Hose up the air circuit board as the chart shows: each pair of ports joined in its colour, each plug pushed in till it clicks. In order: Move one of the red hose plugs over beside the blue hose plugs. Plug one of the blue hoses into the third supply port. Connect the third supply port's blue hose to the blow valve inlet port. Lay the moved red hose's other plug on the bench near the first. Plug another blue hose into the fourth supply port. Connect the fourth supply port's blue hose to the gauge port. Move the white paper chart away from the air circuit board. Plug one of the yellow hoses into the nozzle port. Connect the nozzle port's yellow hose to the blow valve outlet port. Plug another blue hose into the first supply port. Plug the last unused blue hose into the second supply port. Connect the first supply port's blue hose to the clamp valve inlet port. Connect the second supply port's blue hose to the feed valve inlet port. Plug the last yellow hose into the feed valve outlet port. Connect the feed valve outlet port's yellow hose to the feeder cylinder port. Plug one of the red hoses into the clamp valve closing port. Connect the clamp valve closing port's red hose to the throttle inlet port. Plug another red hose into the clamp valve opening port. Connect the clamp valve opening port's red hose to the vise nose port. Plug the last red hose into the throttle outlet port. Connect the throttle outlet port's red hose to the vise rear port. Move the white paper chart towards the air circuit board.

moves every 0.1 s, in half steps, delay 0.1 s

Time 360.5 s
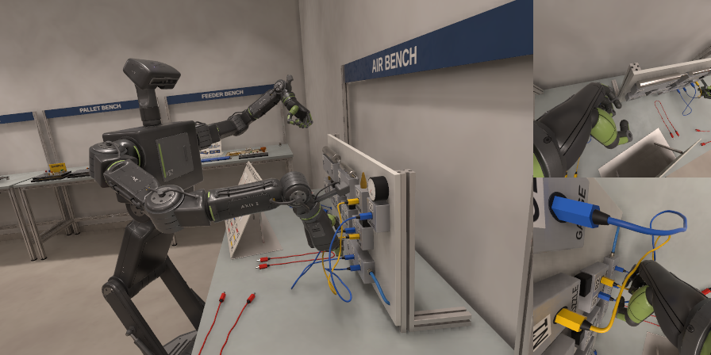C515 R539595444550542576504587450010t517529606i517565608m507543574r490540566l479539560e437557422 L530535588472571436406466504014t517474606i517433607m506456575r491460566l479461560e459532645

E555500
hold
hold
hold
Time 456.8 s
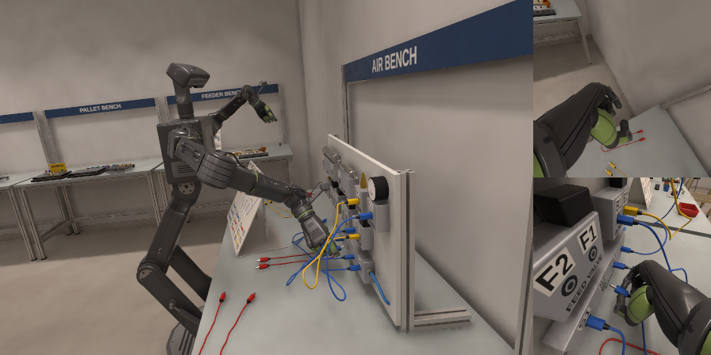C515 R541623471552585504499506400002t518534606i519558608m506544566r490542559l479540553e461545459 L510534694558572462481466408014t517473606i518433608m506457574r491459566l478461560e417532716

hold
hold
hold
hold
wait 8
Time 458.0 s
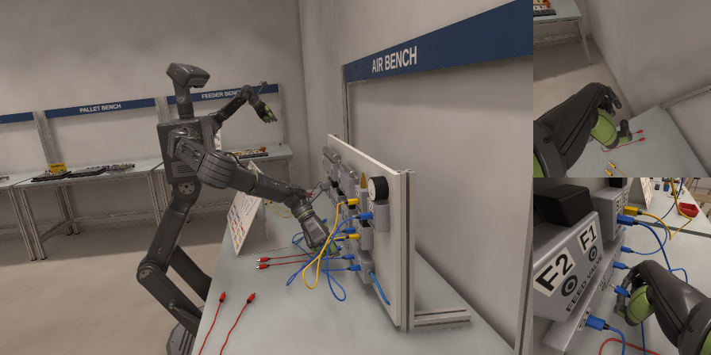C515 R541623471552585504499506400002t518534606i519558608m506544566r490542559l479540553e461545459 L510534694558572462481466408014t517473606i518433608m506457574r491459566l478461560e417532716

hold
hold
hold
hold
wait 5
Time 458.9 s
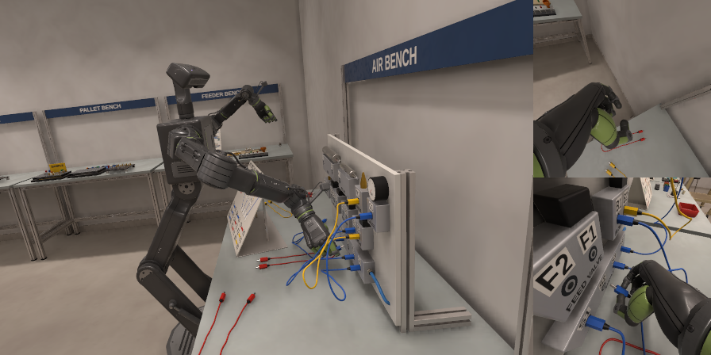C515 R541623471552585504499506400002t518534606i519558608m506544566r490542559l479540553e461545459 L510534694558572462481466408014t517473606i518433608m506457574r491459566l478461560e417532716

hold
hold
hold
hold
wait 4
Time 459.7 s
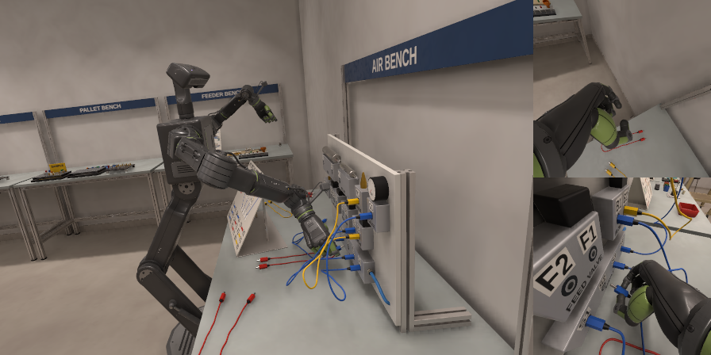C515 R541623471552585504499506400002t518534606i519558608m506544566r490542559l479540553e461545459 L510534694558572462481466408014t517473606i518433608m506457574r491459566l478461560e417532716

hold
hold
hold
hold
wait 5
